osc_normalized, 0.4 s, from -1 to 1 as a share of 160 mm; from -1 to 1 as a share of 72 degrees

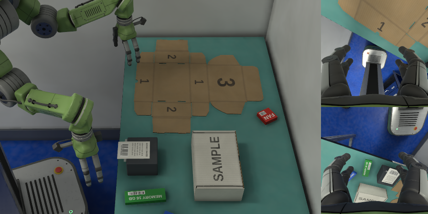R 235 -444 205, 0 0 -100, 0 100 0, 112, tips 18 -64 147, 18 64 147, -18 64 147, -18 -64 147. L 529 61 173, 0 1 -100, 12 -99 -1, 113, tips 18 64 147, 18 -64 147, -18 -64 147, -18 64 147. Base. Camera 143 -1282 1355, 25 63 -74, 93 -37 0

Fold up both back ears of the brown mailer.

[0.363, 0.266, -0.037, 0.028, 0.000, -0.005, -0.37, 0.000, 0.044, -0.001, 0.000, -0.089, 0.000, 0.000, -0.089, 0.000, 0.000, 0.089, 0.000, 0.074, 0.118, -0.004, 0.025, 0.017, 0.424, -0.38, 0.000, -0.044, 0.001, 0.000, 0.087, 0.001, 0.000, 0.087, 0.001, 0.000, -0.087, 0.001, 0.000, 0.000, 0.000]
